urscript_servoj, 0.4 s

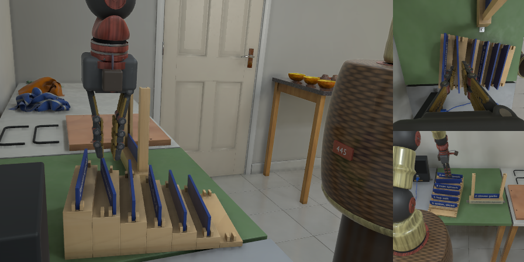R joints 4 46 19 80 -13 35 -88, 693 -76 973, 1 -13 -99, -100 -8 0, 17. Torso joints 420. Camera 732 587 1207, -30 -91 -28, -95 29 7
servoj([0.0642, 0.7982, 0.3335, 1.3901, -0.2182, 0.6045, -1.5326])
rq_move(222)
set_torso([0.420])

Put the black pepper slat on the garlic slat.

servoj([0.0636, 0.8167, 0.3373, 1.3776, -0.2215, 0.5977, -1.5196])
